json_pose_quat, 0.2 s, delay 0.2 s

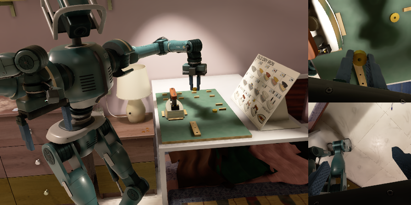R 307 -370 275, 0 0 -100, 0 -100 0, 110. L 366 405 170, 1 1 -100, 98 18 1, 23. Base. Camera 901 -714 603, -53 76 -38, 83 56 -6
{"right": {"position": [0.307, -0.370, 0.275], "rotation": [0.000, 1.000, 0.000, 0.000], "gripper": 0.110}, "left": {"position": [0.366, 0.405, 0.170], "rotation": [0.002, 0.640, 0.769, 0.006], "gripper": 0.023}, "base": [0.000, 0.000, 0.000]}

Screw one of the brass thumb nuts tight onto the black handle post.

{"left": {"position": [0.266, 0.424, 0.169], "rotation": [0.002, 0.518, 0.855, -0.001], "gripper": 0.015}}
